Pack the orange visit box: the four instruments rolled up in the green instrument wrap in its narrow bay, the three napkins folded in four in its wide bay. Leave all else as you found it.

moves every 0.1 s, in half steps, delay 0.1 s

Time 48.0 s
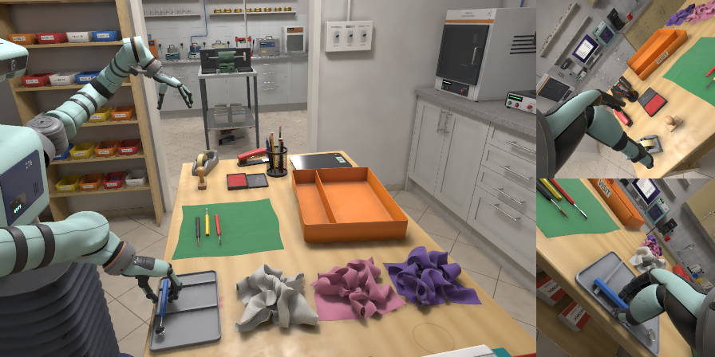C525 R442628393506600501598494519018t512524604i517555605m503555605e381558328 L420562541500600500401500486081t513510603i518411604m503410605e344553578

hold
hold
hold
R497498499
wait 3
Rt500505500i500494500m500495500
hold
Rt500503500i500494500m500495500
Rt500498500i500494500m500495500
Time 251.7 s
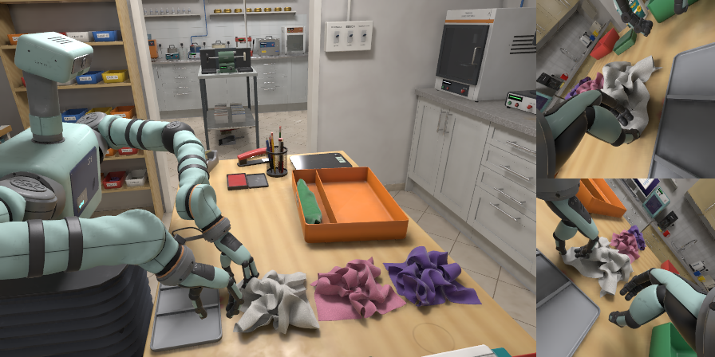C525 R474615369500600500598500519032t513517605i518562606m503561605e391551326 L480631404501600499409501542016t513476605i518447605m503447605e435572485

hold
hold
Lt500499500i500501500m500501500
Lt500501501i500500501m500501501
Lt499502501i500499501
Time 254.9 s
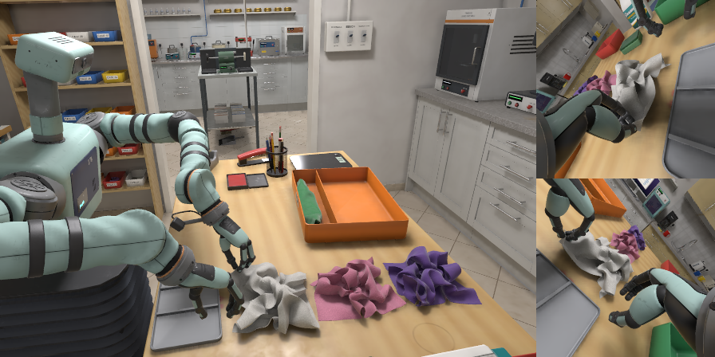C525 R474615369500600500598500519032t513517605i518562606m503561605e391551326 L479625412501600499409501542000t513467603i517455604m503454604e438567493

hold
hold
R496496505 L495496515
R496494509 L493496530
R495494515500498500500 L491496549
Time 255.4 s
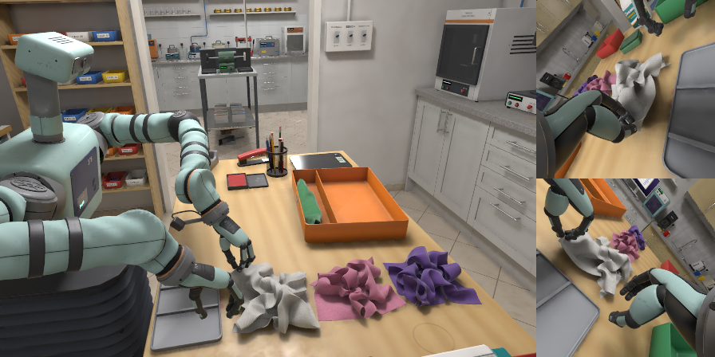C525 R474615369500600500598500519032t513517605i518562606m503561605e391551326 L479625412501600499409501542000t513467603i517455604m503454604e438566494

R495494518 L491496560
R494492520500498500500 L489496564
R493492523500496500500 L489498564
R495494525 L488498562e501488557
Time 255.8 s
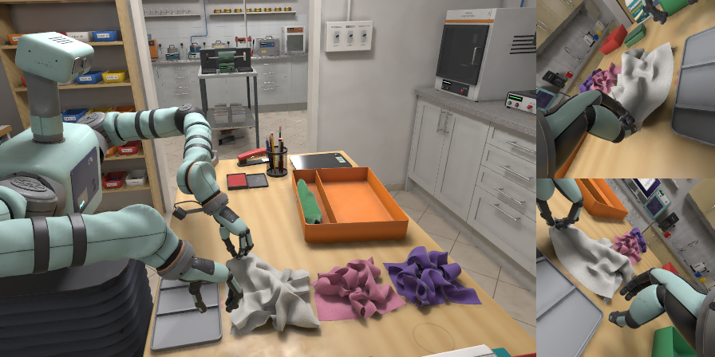C525 R474614372500600500598500520032t513517605i518562606m503561605e392552326 L478624424501600499409502542000t513467603i517455604m503454604e440564506

R493496526500498500500 L488496562
R493496526 L489496564
R492494529500498500500 L489496564
R492494531500496500500 L487496565
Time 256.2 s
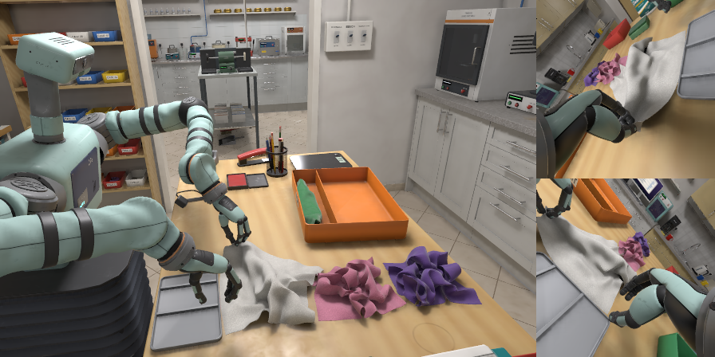C525 R473614377500600500598500522032t513517605i518562606m503561605e394553326 L476624436502600499409502542000t513467603i517455604m503454604e439562520

R492496531500496500500 L487498565
R493496533499494498500 L488498562
R492498536500492500500 L488498562
R492498536500492500500 L488498562
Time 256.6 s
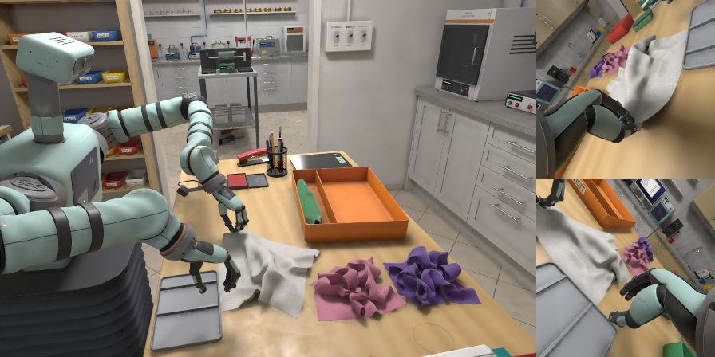C525 R472613384500600500597500525032t513517605i518562606m503561605e397554327 L473624451502600499409502542000t513467603i517455604m503454604e437561533

R491498539500492500500 L488498562
R489496543500492500500 L488498562
R489496545500492500500 L486498564
R490498547500492500500 L486498564e470494550
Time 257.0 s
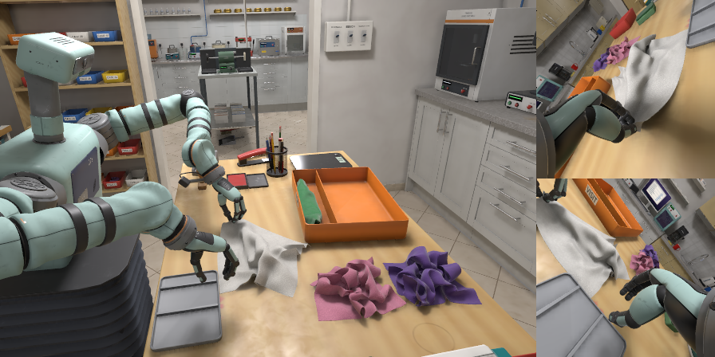C525 R470613393500600500595500531032t513517605i518562606m503561605e403556327 L471625465502600499409502542000t513467603i517455604m503454604e432561546

R489500550500490500500 L486498564
R487498551500490500500 L485498562
R488498552500492500500e545508519 L485500562
R488498555500492500500e549510521 L485500562
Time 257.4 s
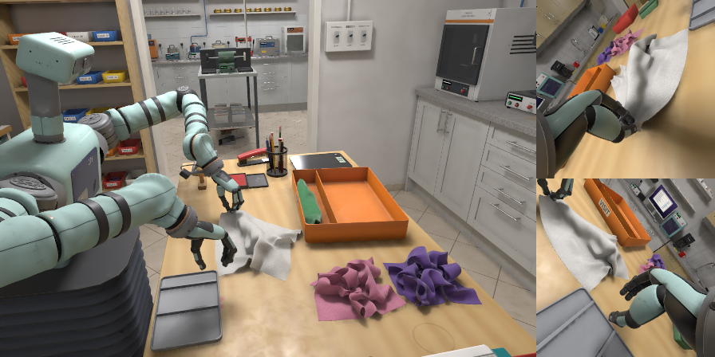C525 R468614402500600500593500537032t513517605i518562606m503561605e411559330 L469625477502600499409502542000t513467603i517455604m503454604e424560558

R487498558500492500500 L486500564
R488500560502492499500 L485498562
R487502558502492499500 L486500559
R488500548500492500500 L488500548
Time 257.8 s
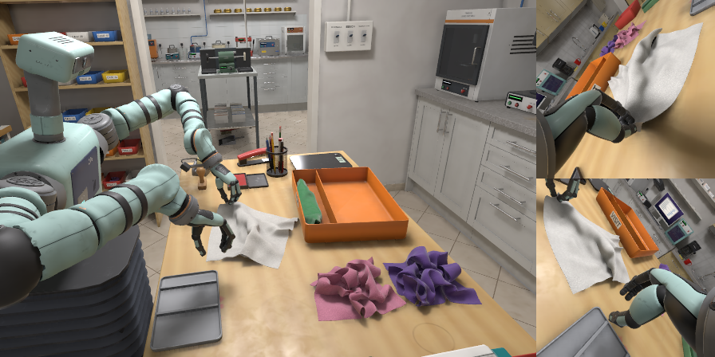C525 R466614416500600500590500543032t513517605i518562606m503561605e422562335 L465625492501600499409502542000t513467603i517455604m503454604e414560568

R491498534 L491498534
R495498518500498500500 L495498518
hold
hold
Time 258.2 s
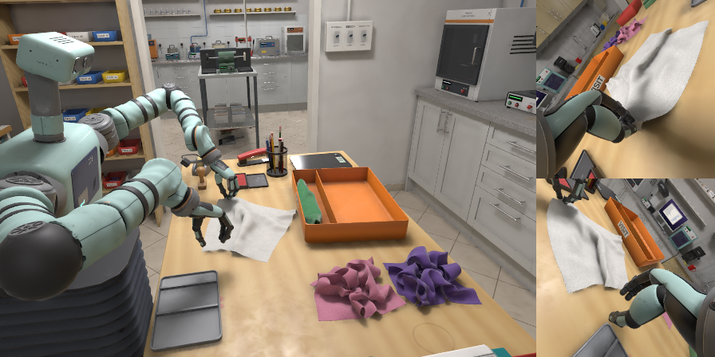C525 R464614423500600500589500547032t513517605i518562606m503561605e429564339 L464626500501600499409502542000t513467603i517455604m503454604e408560573

L497496499
hold
hold
R500498500
hold
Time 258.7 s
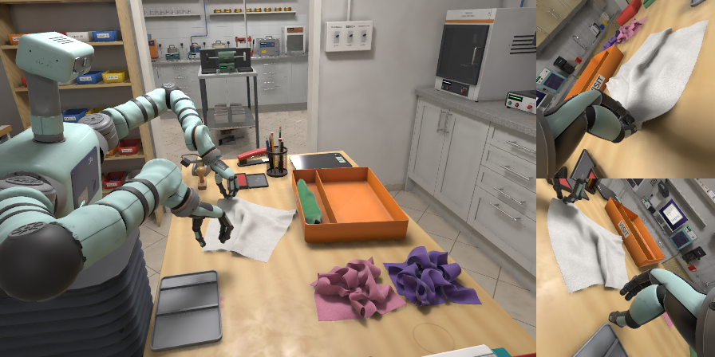C525 R464615423500600500588500547032t513517605i518562606m503561605e429564339 L464625500501600499409501542000t513467603i517455604m503454604e408560573

hold
hold
R493502514502496499500
R486510530502492499500
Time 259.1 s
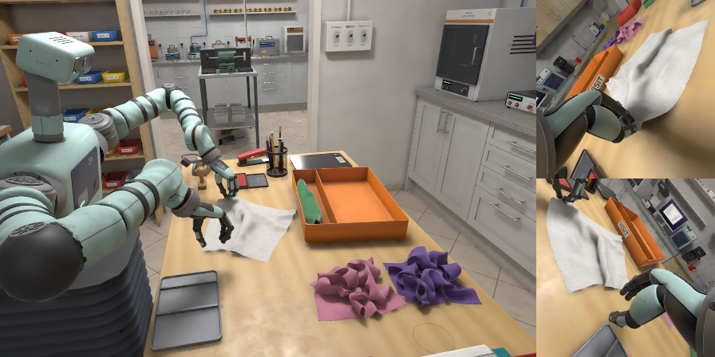C525 R465615424500600500588500547032t513517605i518562606m503561605e429564339 L464625500501600499409501542000t513467603i517455604m503454604e408560573

R480516543499486498500
R477520553499482498500
R477524550502482499500
R480524543502482499500
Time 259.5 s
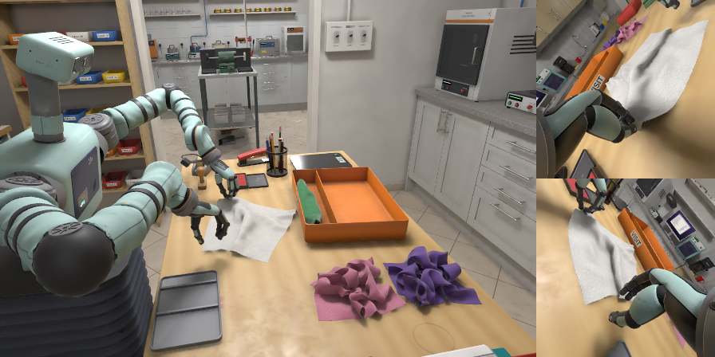C525 R461619432501600500583500555032t513517605i518562606m503561605e435567345 L464626500501600499409501542000t513467603i517455604m503454604e408560573

R485522533502482499500
R491522523502486499500
R494524516502490499500
R496524512500492500500
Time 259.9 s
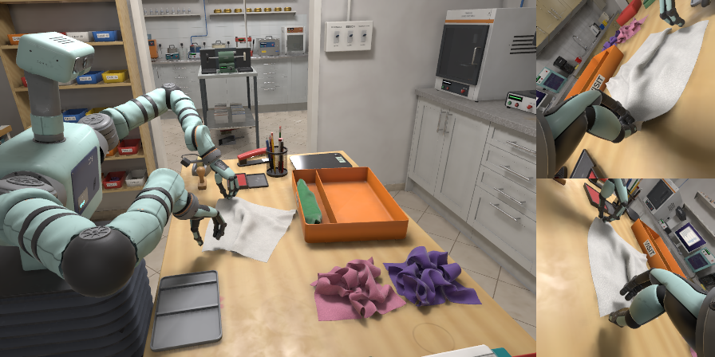C525 R458625440501600501575499566032t513517605i518562606m503561605e440572350 L464625500501600499409501542000t513467603i517455604m503454604e408560573

R497520507500496500500
R497516502
R497510499
R499506498500498500500
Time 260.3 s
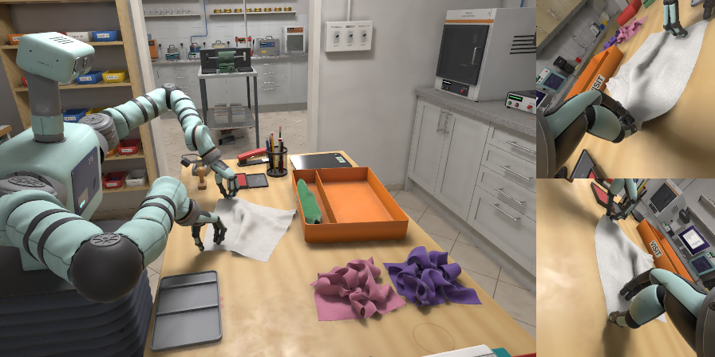C525 R458630442501600501574499568032t513517605i518562606m503561605e441576351 L464626500501600499409501542000t513467603i517455604m503454604e408560573

R499504498
hold
R498500501
hold
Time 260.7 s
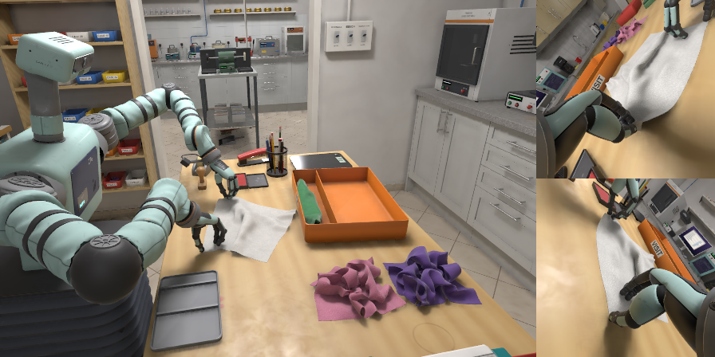C525 R458631442501600501573499568032t513517605i518562606m503561605e441577351 L464625500501600499409501542000t513467603i517455604m503454604e408560573

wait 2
Rt500507500i500494500m500495500
hold
R499500498i500494500m500495500
Rt501506500i500494500m500495500
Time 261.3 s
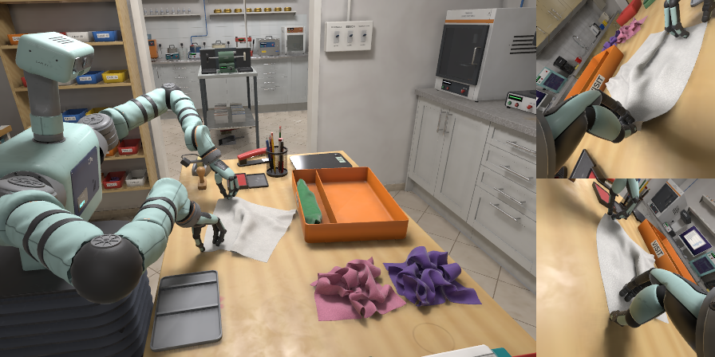C525 R458631442501600501573499568025t512520605i518558606m503558605e442577351 L464625500501600499409501542000t513467603i517455604m503454604e408560573

Rt501502500i500498500m500499500
Rt501507498i500495498m500498499
Rt501511497i500492498m500497499
Rt501511497i500492498m500496499
